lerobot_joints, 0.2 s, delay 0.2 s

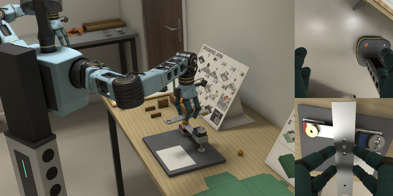R joints 78 116 -74 119 97 -91 116, 286 -499 151, 0 1 -100, -37 -93 -1, 24, tips 19 -19 130, 19 21 131, -19 21 131, -19 -19 131. L joints -2 121 11 98 -58 93 -78, 406 426 290, 0 0 -100, 0 -100 0, 112, tips 19 66 131, 19 -66 131, -19 -66 131, -19 66 131. Torso joints 646. Base. Camera -816 -1293 830, 68 61 -40, 64 -76 -8
{"right_j1.pos": 77.8, "right_j2.pos": 115.7, "right_j3.pos": -74.4, "right_j4.pos": 119.3, "right_j5.pos": 97.1, "right_j6.pos": -91.2, "right_j7.pos": 115.8, "right_grip.pos": 22, "right_thumb_x.pos": 18.8, "right_thumb_y.pos": -19.3, "right_thumb_z.pos": 130.5, "right_index_x.pos": 18.6, "right_index_y.pos": 21.2, "right_index_z.pos": 130.9, "right_middle_x.pos": -18.6, "right_middle_y.pos": 21.5, "right_middle_z.pos": 130.8, "right_ring_x.pos": -18.6, "right_ring_y.pos": -19.1, "right_ring_z.pos": 130.5, "left_j1.pos": -2.4, "left_j2.pos": 120.8, "left_j3.pos": 11.4, "left_j4.pos": 97.6, "left_j5.pos": -58.2, "left_j6.pos": 93.4, "left_j7.pos": -77.5, "left_grip.pos": 100, "left_thumb_x.pos": 18.6, "left_thumb_y.pos": 66.1, "left_thumb_z.pos": 131.0, "left_index_x.pos": 18.6, "left_index_y.pos": -66.1, "left_index_z.pos": 131.0, "left_middle_x.pos": -18.6, "left_middle_y.pos": -66.1, "left_middle_z.pos": 131.0, "left_ring_x.pos": -18.6, "left_ring_y.pos": 66.2, "left_ring_z.pos": 131.0, "t1.pos": 645.7, "forward.pos": 0.0, "left.pos": 0.0, "turn_left.pos": 0.0}

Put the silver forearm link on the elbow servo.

{"right_j1.pos": 77.2, "right_j2.pos": 118.9, "right_j3.pos": -75.1, "right_j4.pos": 115.7, "right_j5.pos": 97.4, "right_j6.pos": -90.4, "right_j7.pos": 117.6, "right_grip.pos": 9, "right_thumb_x.pos": 18.8, "right_thumb_y.pos": -6.9, "right_thumb_z.pos": 126.2, "right_index_x.pos": 18.6, "right_index_y.pos": 0.6, "right_index_z.pos": 123.1, "right_middle_x.pos": -18.6, "right_middle_y.pos": 2.9, "right_middle_z.pos": 124.1, "right_ring_x.pos": -18.6, "right_ring_y.pos": -1.0, "right_ring_z.pos": 123.5, "left_j1.pos": -2.6, "left_j2.pos": 120.8, "left_j3.pos": 11.4, "left_j4.pos": 97.5, "left_j5.pos": -58.2, "left_j6.pos": 93.4, "left_j7.pos": -77.6, "left_grip.pos": 100, "left_thumb_x.pos": 18.6, "left_thumb_y.pos": 66.1, "left_thumb_z.pos": 131.0, "left_index_x.pos": 18.6, "left_index_y.pos": -66.2, "left_index_z.pos": 131.0, "left_middle_x.pos": -18.6, "left_middle_y.pos": -66.2, "left_middle_z.pos": 131.0, "left_ring_x.pos": -18.6, "left_ring_y.pos": 66.1, "left_ring_z.pos": 131.0, "t1.pos": 645.8, "forward.pos": -0.1, "left.pos": -0.2, "turn_left.pos": 0.0}
